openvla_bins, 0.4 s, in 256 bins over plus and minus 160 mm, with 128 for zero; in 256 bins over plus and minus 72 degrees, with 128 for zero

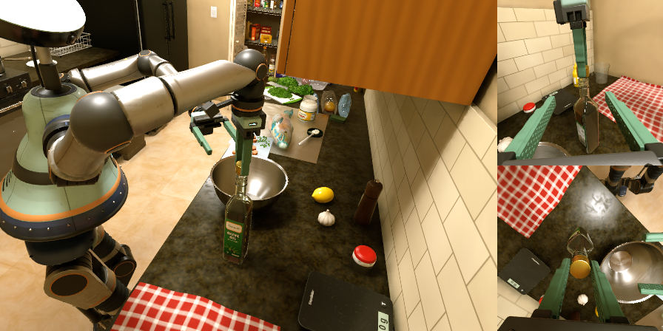R -16 0 712, -8 83 55, -35 -55 76, 32. L -64 -51 801, 48 68 -56, -86 23 -45, 80. Camera 715, 8 -83 -56

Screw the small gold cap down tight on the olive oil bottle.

128 134 131 128 128 128 0 128 128 128 128 128 128 255
